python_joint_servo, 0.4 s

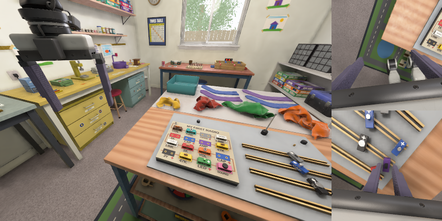R joints 84 126 -76 107 -83 97 -14, 160 -617 69, 1 0 -100, -8 -100 0, 29. L joints 139 19 -121 70 -44 97 -140, 487 147 277, 0 0 -100, 0 -100 0, 128. Torso joints 199. Base. Camera 157 -20 430, 83 -19 -53, -22 -97 0
right.servo_j([1.458, 2.206, -1.326, 1.860, -1.455, 1.693, -0.251])
right.gripper.move(0.029)
left.servo_j([2.433, 0.338, -2.120, 1.221, -0.765, 1.698, -2.437])
left.gripper.move(0.128)
torso.move(0.199)
base.move(0.000, 0.000, 0.000)

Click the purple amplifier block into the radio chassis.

right.servo_j([1.477, 2.240, -1.353, 1.899, -1.473, 1.642, -0.255])
right.gripper.move(0.025)
left.servo_j([2.433, 0.338, -2.120, 1.222, -0.765, 1.698, -2.436])
